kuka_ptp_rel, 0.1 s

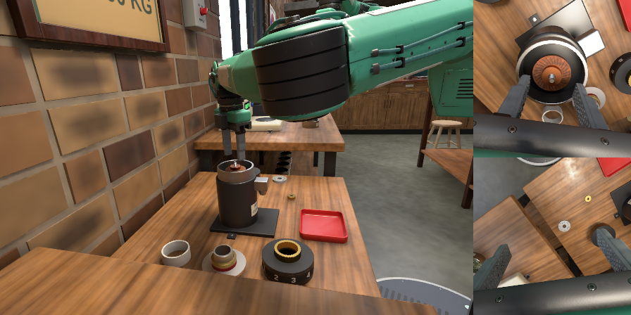R joints 107 17 -79 110 111 -99 96, 424 19 467, 0 0 -100, 0 100 0, 110. L joints 67 64 -71 107 80 -91 112, 547 376 217, 0 0 -100, -95 32 0, 55. Torso joints 696. Camera 119 901 429, 59 -74 -32, -79 -61 -6

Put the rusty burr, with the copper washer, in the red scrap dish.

L: GRIP(65.6)
